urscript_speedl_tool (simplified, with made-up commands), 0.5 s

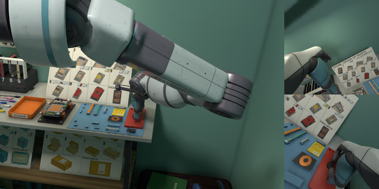R 28 689 1246, 1 100 -1, 10 1 100, 15, tips 24 33 133, 26 83 136, 9 54 93. L -343 198 1368, 0 100 0, -2 0 -100, 119, tips 22 14 152, 30 -130 154, 6 -130 154. Camera 707, 3 42 91, 100 -7 0

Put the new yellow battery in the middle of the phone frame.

right: speedl(in_tool([0.000, 0.000, 0.011, 0.00, 0.00, 0.00]), a=5)
right: rq_move(225)
right: set_thumb([0.000, 0.004, 0.000])
right: set_index([0.000, -0.004, 0.000])
right: set_middle([0.000, 0.000, 0.000])
left: speedl(in_tool([0.000, 0.000, 0.000, 0.00, 0.00, 0.00]), a=5)
left: rq_move(0)
left: set_thumb([0.000, 0.000, 0.000])
left: set_index([0.000, 0.000, 0.000])
left: set_middle([0.000, 0.000, 0.000])
